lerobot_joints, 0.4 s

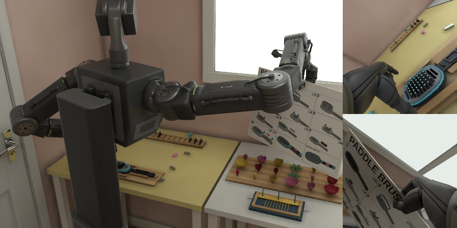R joints 120 70 -106 92 86 -68 23, 558 -402 1283, 0 0 -100, 100 0 0, 0, tips 12 30 105, 16 42 105, 4 41 103, -11 38 102, -23 41 92. L joints -61 30 9 132 -7 -42 50, 209 332 879, 0 1 -100, -95 -31 0, 60, tips 13 10 103, 13 -89 104, 5 -37 62, -8 -34 56, -18 -33 50. Torso joints 872. Base. Camera -708 -958 1758, 66 64 -40, 68 -73 -4
{"right_j1.pos": 120.4, "right_j2.pos": 70.5, "right_j3.pos": -105.6, "right_j4.pos": 92.2, "right_j5.pos": 86.4, "right_j6.pos": -68.1, "right_j7.pos": 22.6, "right_grip.pos": 0, "right_thumb_x.pos": 12.1, "right_thumb_y.pos": 30.2, "right_thumb_z.pos": 104.6, "right_index_x.pos": 16.1, "right_index_y.pos": 41.9, "right_index_z.pos": 105.3, "right_middle_x.pos": 3.7, "right_middle_y.pos": 41.2, "right_middle_z.pos": 102.5, "right_ring_x.pos": -10.9, "right_ring_y.pos": 37.8, "right_ring_z.pos": 101.9, "right_little_x.pos": -23.4, "right_little_y.pos": 41.3, "right_little_z.pos": 91.6, "left_j1.pos": -61.2, "left_j2.pos": 29.6, "left_j3.pos": 8.8, "left_j4.pos": 131.8, "left_j5.pos": -6.8, "left_j6.pos": -41.8, "left_j7.pos": 49.8, "left_grip.pos": 74, "left_thumb_x.pos": 12.7, "left_thumb_y.pos": 9.7, "left_thumb_z.pos": 103.2, "left_index_x.pos": 12.6, "left_index_y.pos": -88.8, "left_index_z.pos": 103.9, "left_middle_x.pos": 5.2, "left_middle_y.pos": -36.8, "left_middle_z.pos": 62.5, "left_ring_x.pos": -8.2, "left_ring_y.pos": -34.1, "left_ring_z.pos": 55.6, "left_little_x.pos": -18.0, "left_little_y.pos": -33.0, "left_little_z.pos": 50.1, "t1.pos": 871.9, "forward.pos": 0.0, "left.pos": 0.0, "turn_left.pos": 0.0}

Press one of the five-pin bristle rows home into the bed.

{"right_j1.pos": 120.4, "right_j2.pos": 70.5, "right_j3.pos": -105.5, "right_j4.pos": 92.2, "right_j5.pos": 86.4, "right_j6.pos": -68.2, "right_j7.pos": 22.7, "right_grip.pos": 0, "right_thumb_x.pos": 12.0, "right_thumb_y.pos": 45.3, "right_thumb_z.pos": 98.5, "right_index_x.pos": 16.3, "right_index_y.pos": 32.2, "right_index_z.pos": 101.7, "right_middle_x.pos": 3.8, "right_middle_y.pos": 39.8, "right_middle_z.pos": 101.8, "right_ring_x.pos": -10.3, "right_ring_y.pos": 35.4, "right_ring_z.pos": 100.9, "right_little_x.pos": -23.3, "right_little_y.pos": 41.2, "right_little_z.pos": 91.5, "left_j1.pos": -58.7, "left_j2.pos": 30.5, "left_j3.pos": 8.3, "left_j4.pos": 130.5, "left_j5.pos": -5.7, "left_j6.pos": -42.7, "left_j7.pos": 49.7, "left_grip.pos": 51, "left_thumb_x.pos": 12.6, "left_thumb_y.pos": -5.1, "left_thumb_z.pos": 95.7, "left_index_x.pos": 12.6, "left_index_y.pos": -77.7, "left_index_z.pos": 100.6, "left_middle_x.pos": 5.2, "left_middle_y.pos": -36.8, "left_middle_z.pos": 62.6, "left_ring_x.pos": -8.2, "left_ring_y.pos": -34.1, "left_ring_z.pos": 55.6, "left_little_x.pos": -17.5, "left_little_y.pos": -33.1, "left_little_z.pos": 49.5, "t1.pos": 872.0, "forward.pos": 0.1, "left.pos": 0.2, "turn_left.pos": 0.0}
